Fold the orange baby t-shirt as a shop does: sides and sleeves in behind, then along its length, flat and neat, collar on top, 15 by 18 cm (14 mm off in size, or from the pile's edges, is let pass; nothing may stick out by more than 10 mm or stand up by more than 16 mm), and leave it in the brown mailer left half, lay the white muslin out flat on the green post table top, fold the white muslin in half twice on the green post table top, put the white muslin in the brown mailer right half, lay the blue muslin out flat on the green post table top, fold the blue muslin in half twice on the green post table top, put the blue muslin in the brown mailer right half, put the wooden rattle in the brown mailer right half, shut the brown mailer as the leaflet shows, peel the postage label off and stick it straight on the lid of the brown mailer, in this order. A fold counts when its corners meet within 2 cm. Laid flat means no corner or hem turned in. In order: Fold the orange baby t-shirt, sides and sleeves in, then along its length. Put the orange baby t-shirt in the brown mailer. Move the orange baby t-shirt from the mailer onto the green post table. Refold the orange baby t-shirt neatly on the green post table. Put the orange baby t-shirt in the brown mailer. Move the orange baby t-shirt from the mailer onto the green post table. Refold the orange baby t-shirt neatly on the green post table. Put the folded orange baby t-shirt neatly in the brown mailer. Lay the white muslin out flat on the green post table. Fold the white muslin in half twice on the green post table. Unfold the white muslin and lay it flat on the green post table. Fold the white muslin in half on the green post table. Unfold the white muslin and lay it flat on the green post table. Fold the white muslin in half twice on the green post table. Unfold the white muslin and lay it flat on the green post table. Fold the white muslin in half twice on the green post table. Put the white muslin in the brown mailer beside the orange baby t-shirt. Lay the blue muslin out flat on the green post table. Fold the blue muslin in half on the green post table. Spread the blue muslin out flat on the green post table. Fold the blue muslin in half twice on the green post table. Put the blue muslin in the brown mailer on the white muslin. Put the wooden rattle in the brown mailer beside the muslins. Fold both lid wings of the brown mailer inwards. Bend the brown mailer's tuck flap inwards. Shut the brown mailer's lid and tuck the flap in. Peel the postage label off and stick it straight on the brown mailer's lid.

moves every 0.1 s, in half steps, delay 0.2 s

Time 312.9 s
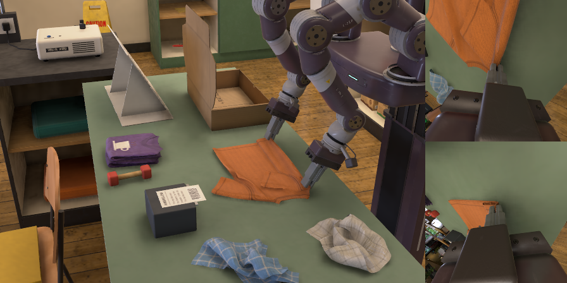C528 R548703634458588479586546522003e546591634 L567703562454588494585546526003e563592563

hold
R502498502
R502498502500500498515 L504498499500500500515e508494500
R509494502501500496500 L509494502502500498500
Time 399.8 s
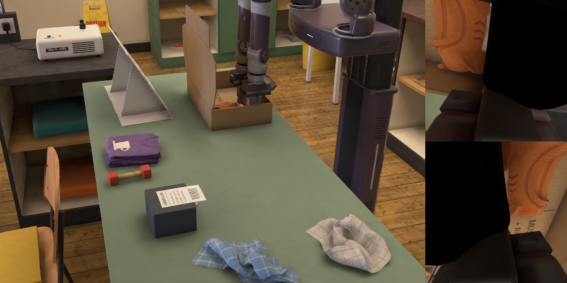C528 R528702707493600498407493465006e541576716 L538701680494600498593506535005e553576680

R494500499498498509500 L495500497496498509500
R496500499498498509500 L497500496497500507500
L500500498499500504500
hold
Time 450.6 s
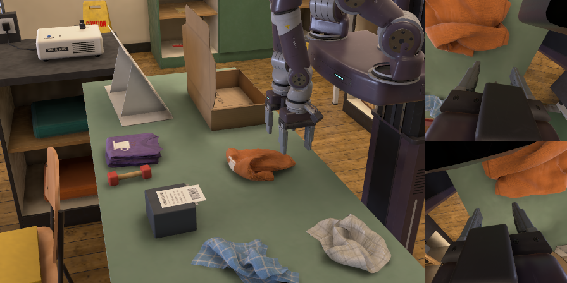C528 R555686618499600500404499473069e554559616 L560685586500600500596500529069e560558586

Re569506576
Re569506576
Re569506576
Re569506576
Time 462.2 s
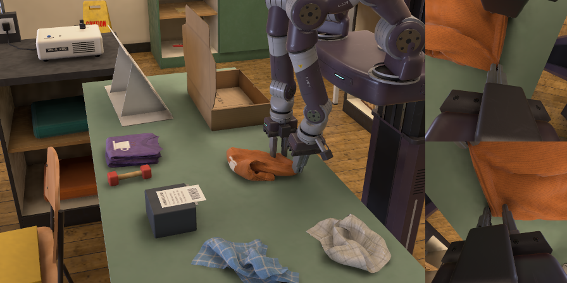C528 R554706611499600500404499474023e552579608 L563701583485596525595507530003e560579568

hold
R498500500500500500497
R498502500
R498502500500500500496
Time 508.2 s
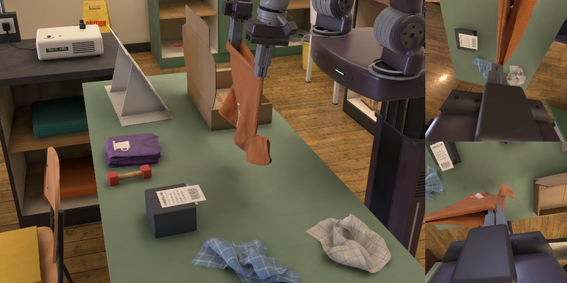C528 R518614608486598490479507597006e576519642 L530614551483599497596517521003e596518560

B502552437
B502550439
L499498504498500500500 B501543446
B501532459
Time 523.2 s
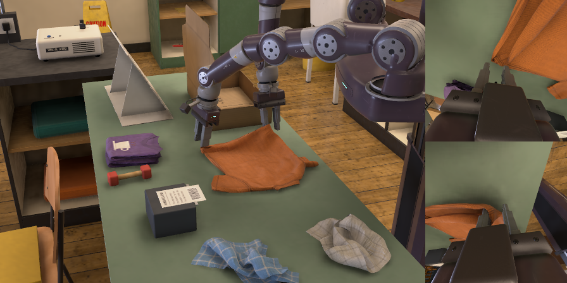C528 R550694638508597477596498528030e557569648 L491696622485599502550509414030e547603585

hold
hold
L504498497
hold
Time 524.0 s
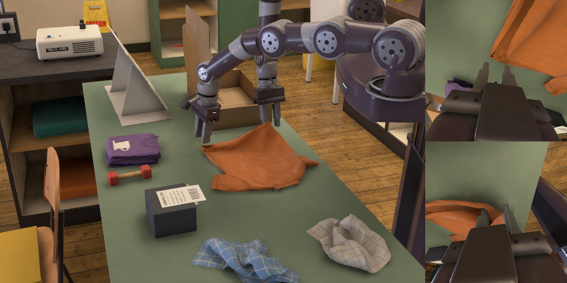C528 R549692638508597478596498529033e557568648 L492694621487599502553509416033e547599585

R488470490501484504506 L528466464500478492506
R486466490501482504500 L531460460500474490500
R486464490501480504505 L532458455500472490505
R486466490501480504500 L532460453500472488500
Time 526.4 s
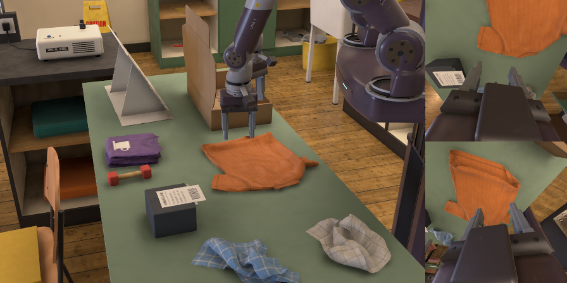C528 R534667631505599487565507575061e561547636 L519664567501600500600499507061e551546556

hold
R489496494502504500497 L496496501500496502497
R473492487504510499494 L488494502500490502494
R460488481506514501500 L482494503500486500500
R449488479506518501495 L478492504500484500495
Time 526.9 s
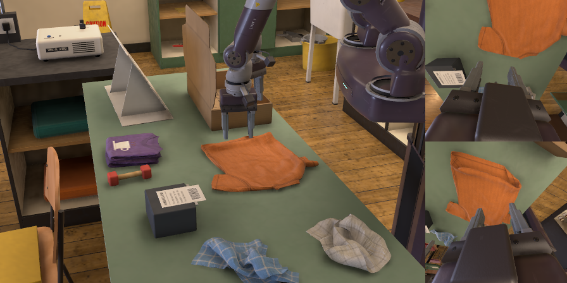C528 R531666629504599488568506573055e559547634 L517664567500600500599500511055e550547556

R438486475507520503500 L474490505500482500500
R434484472507522503496 L472490505500480500496
R434482472509524502500 L471490506500478500500
R434484472509524502496 L471488508500478500496
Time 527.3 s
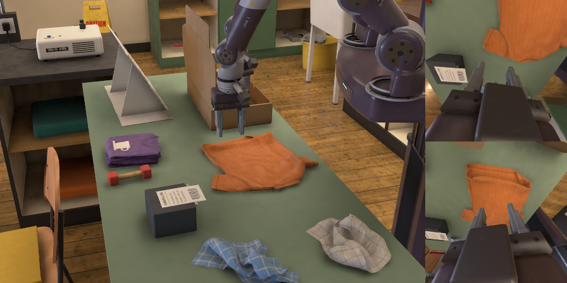C528 R517663624502600493578503562046e555549629 L512662568500600500597500524046e549548557

R438484473507522503500 L475490507500480500500
R445486476507520503500 L477490506500482502500
R456488482505514503500 L482492503500486502500
R469490488502510502500 L488494502500490500500
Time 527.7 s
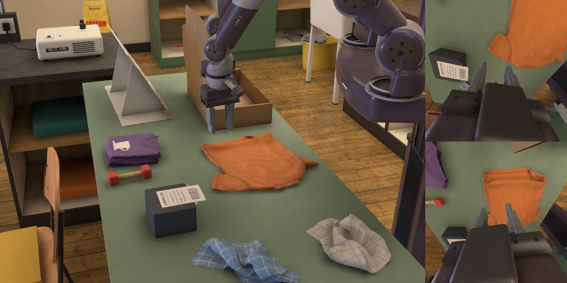C528 R503660618501600499588500548042e551553624 L505660570500600500592500539042e547550557

R485494495502506502500 L494496501500494500500
R497498496500502502500
hold
hold
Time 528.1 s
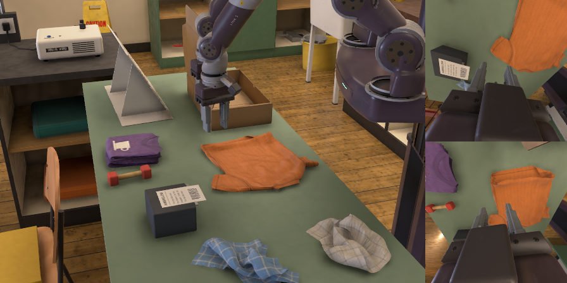C528 R499659616500600500590500543042e549555622 L503660570500600500590500544042e547550557

R502498502
hold
R500498502 L502498502
hold
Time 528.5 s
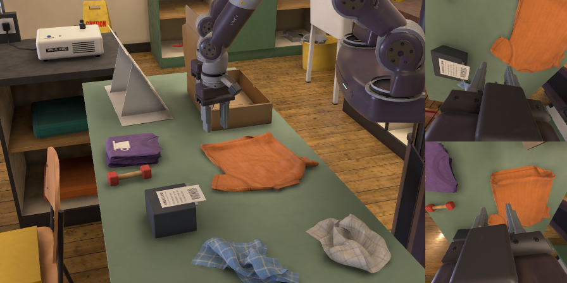C528 R499659617500600500590500543042e550555623 L503660570500600500590500544042e547550557

R502498502
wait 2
R502500500 L502500500
R502506500e496508499 L502506500e496510501
R502518500e496520499 L504518499e498522500
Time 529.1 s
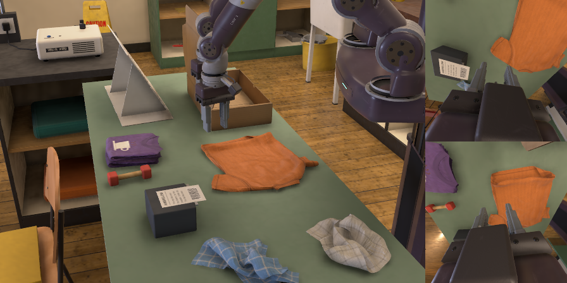C528 R499659617500600500590500543042e549555623 L503660571500600500590500544042e547550557

R502532500e498534500 L504532499e496534501
R502542500e496544499 L502544500e492542501
R502536500e496538499 L502538500e494538501
R502526500e498530500 L502526500e500532500
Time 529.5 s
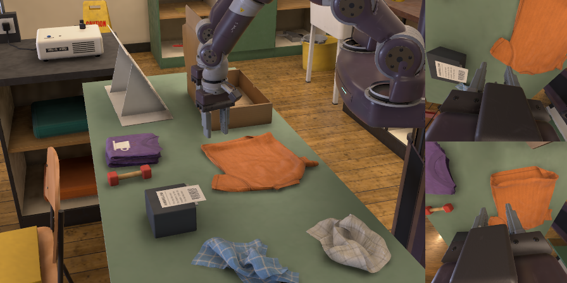C528 R499667617500600500590500543042e549561623 L503667571501600500590500544042e546557557

R502528500e498532500 L502528500e500532500
R504528499e498534500 L502528500e498532500
R502526500e500530500 L502524500e498530500
R502526500e498532500 L502526500e498530500
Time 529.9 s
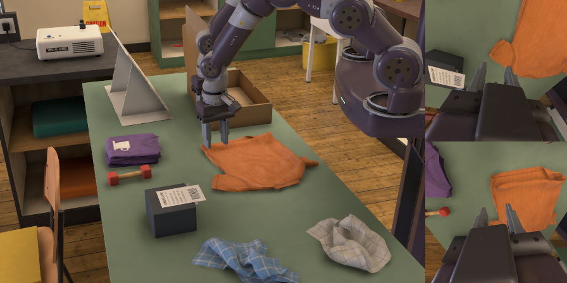C528 R499673617500600500590500543042e549568623 L503674571500600500590500544042e546564557

R502526500e498532500 L502528500e498532500
R502528500e498532500 L502528500e498532500
R502526500e498530500 L502526500e500530500
R502526500e498530500 L502526500e500532500
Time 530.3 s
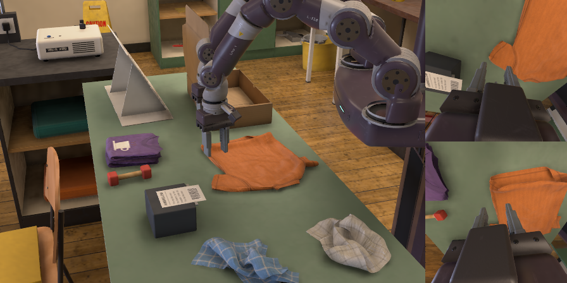C528 R499680617500600500590500543042e549574623 L503680571500600500590500544042e546570557

R502528500e498534500 L502528500e500534500
R502532500e498536500 L502532500e498536500
R502530500e498534500 L502530500e498534500
R502528500e500532500 L502528500e498532500
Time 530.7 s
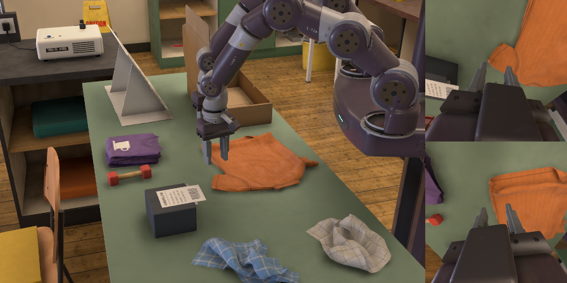C528 R498687617500600500590500543042e549581623 L503687571500600500590500544042e546577557

R502522502e500528500 L502522500e500528498
R502512502e502520502 L502512500e504520497
R502502500 Le504510499
hold
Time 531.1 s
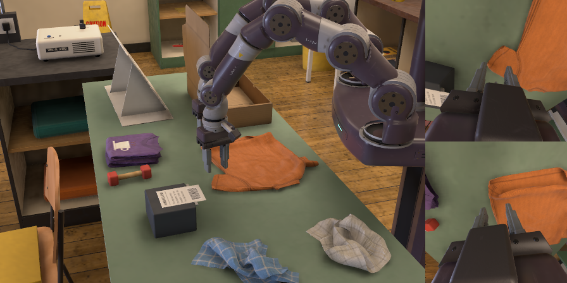C528 R498692617500600500590500543042e549587623 L503692571500600500590500544042e547583557

hold
hold
R500504500500500500496 L502504498500496500497
R500508498500500500493 L503508495500490500500
R498512498 L503512493500486500495
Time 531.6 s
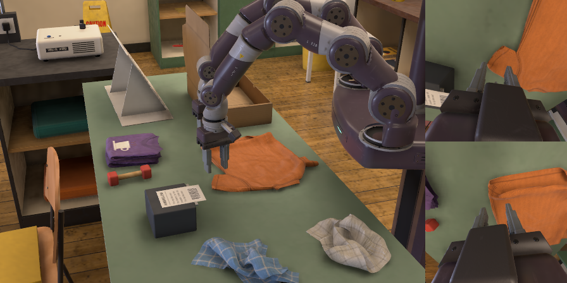C528 R498692617500600500590500543042e549587623 L503692570500600500590500544042e547583557

R496516499500500500495 L500516492500482500493
R496522499 L500520492500480500500
R498526498 L501524494500480502500
R500530498 L502528498500488502500
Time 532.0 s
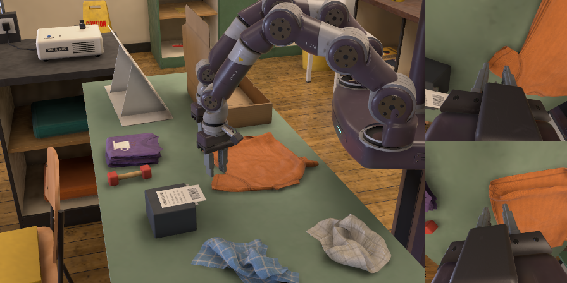C528 R497696617500600500590500543030e547591623 L503696569501600500584499555032e545586556

R502530500 L502528500
R504526499 L502524500
R502518500 L504520499
R502510500 L502510500
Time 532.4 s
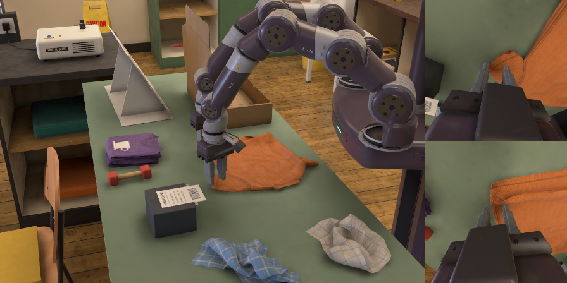C528 R497702616501600500590500543030e545596622 L503702568500600500579500561032e543590557

hold
hold
hold
hold
hold
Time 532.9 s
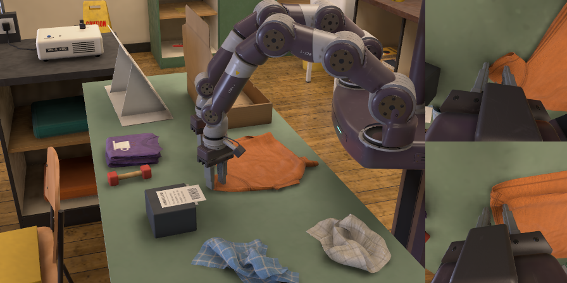C528 R497704616500600500590500543030e545597622 L503704568500600500580500561032e542591557

hold
R502498498
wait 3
R502500500 L502500500
R502502500 L502502500
R502502500 L502502500
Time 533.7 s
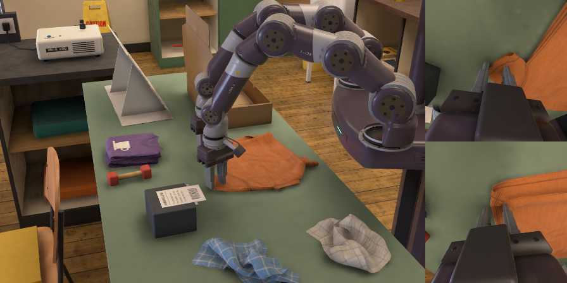C528 R497704616500600500590500543030e545597622 L503704568500600500580500561032e542591557

R502504502 L502502500
R504504501 L502504500500500500497
R502502500 L502504500500500500496
R502502500 L502502500500500500490
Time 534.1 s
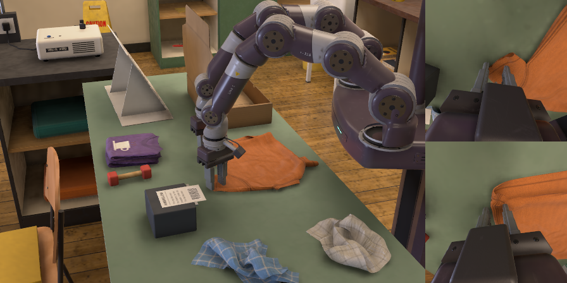C528 R497706616500600500590500543030e545597622 L503705568500600500580500561030e542592557

R502504500
R502502500500500500495 L504502499500500500505
R504502499 L504502501
R504502501500500502493 L505502503500500500495
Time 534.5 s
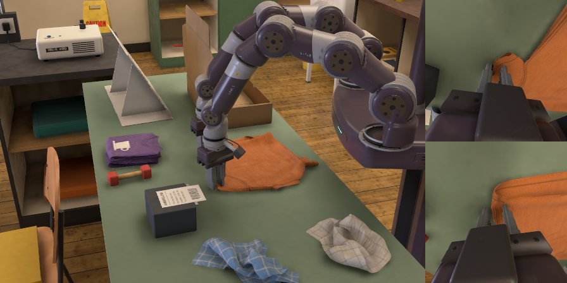C528 R497706616500600500590500543028e544598622 L503705568500600500580500561025e542592557

R506504501 L507502503
R506504501500500500496 L506502501500500500496
R507502503 L506502501
R507502503498500500496 L505502503500500498496
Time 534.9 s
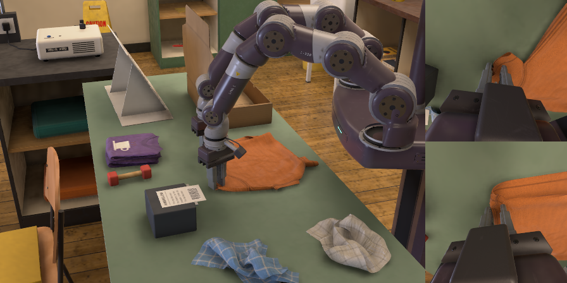C528 R498706616500600501590500543017e545597622 L504705569500600500579500561016e542592557

L507502503
R504504501500500500497 L507502503500500500497
R507504503
R507502503500500500495 L504504501500500500495
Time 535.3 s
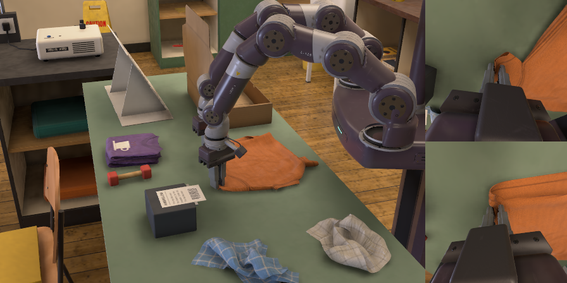C528 R498706617500600500590500543010e545597622 L504705569500600500579500561009e543591558

R507502503500500500495 L507502503500500500495
hold
R506504501 L506502501
hold
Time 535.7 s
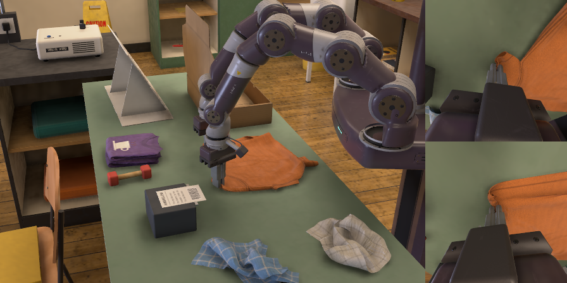C528 R499706617499600500590500543003e545596622 L505705570500600500579500561003e543591558

L504502501
R504504501
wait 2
R504502501
R504500501 L502500500
L504498499
R502498502
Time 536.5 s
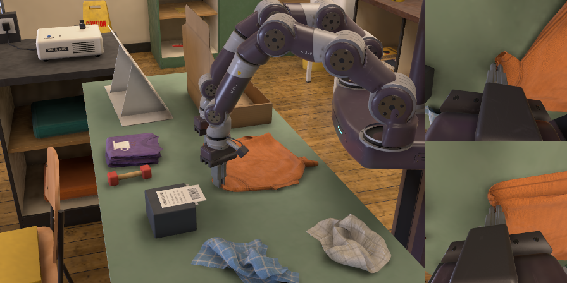C528 R499706617499600500590500543003e545596622 L505705570500600500579500561003e543591558

L502498500
R502498500 L502496500
R502496500
hold
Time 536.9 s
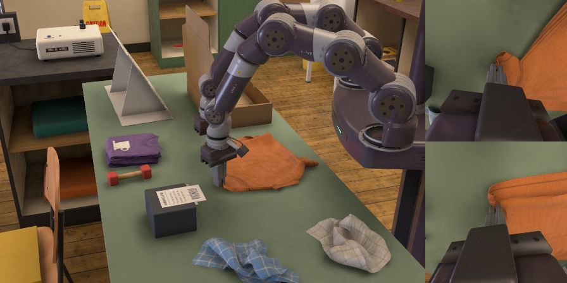C528 R500706617500600500590500543003e546596622 L505705570500600500579500561003e543591558

hold
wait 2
R495498497 L495498497
R489498494 L489498494
R482498489 L482498491
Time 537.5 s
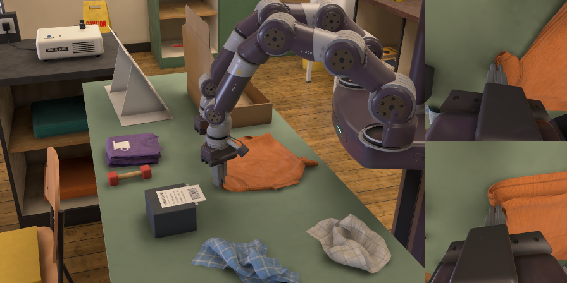C528 R499705617500600500590500543003e545596622 L505705570500600500579500561003e543591558

R477498488 L477496488
R473496487 L473496487
R473496485 L473496485
R475496484 L475498484
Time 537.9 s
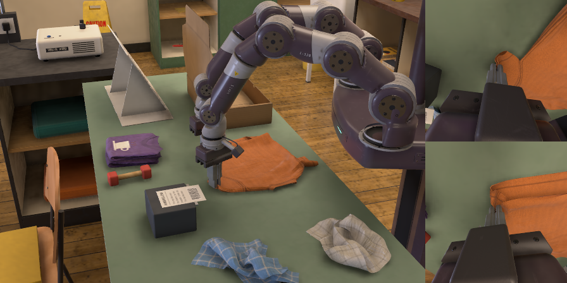C528 R495705615500600500590500543003e544599621 L500704568500600500579500561003e541593556

R475496488 L475498488
R482496491 L480498490
R486498492 L486496492
hold
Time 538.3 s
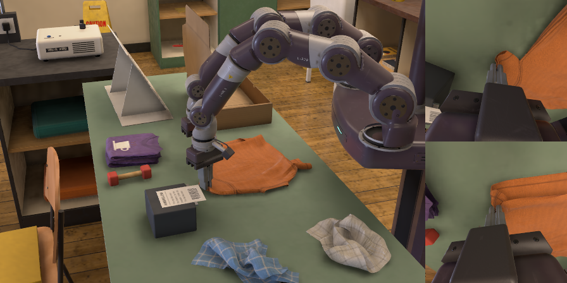C528 R489705612500600500590500543003e542603620 L494704565501600500579500561003e539595554

L500498500
R502496500 L502498500
hold
hold
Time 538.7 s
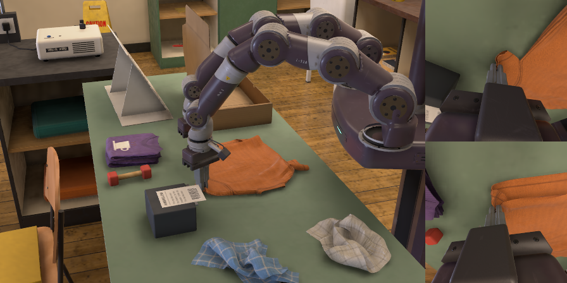C528 R487705611500600500590500543003e541604619 L493704564500600500579500561003e539596553

R502494502 L504488501
R502490502498500502500 L507478503498502502500
R504486501 L511468506
R507482503498498502500 L514458508498502502500
